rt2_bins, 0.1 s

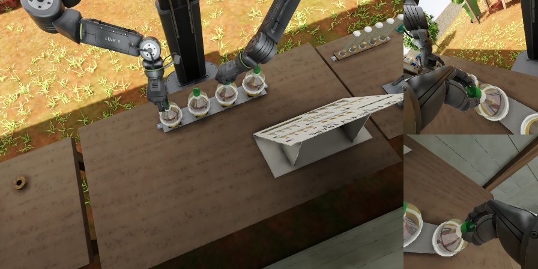R 507 -234 153, 0 1 -100, 93 -37 0, 19, tips 13 23 104, 20 54 105, 5 56 105, -8 35 48, -18 35 43. L 505 15 154, 0 0 -100, 42 91 0, 19, tips 13 -23 104, 20 -55 105, 5 -54 105, -9 -35 47, -18 -35 43. Base. Camera 957 -201 841, -38 6 -92, 35 93 -8

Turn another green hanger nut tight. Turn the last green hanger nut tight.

0 128 128 128 128 128 126 240 128 128 128 128 128 128 128 128 128 128 128 128 128 128 128 128 128 128 128 129 126 242 128 128 128 128 128 128 128 128 128 128 128 128 128 128 128 128 128 128
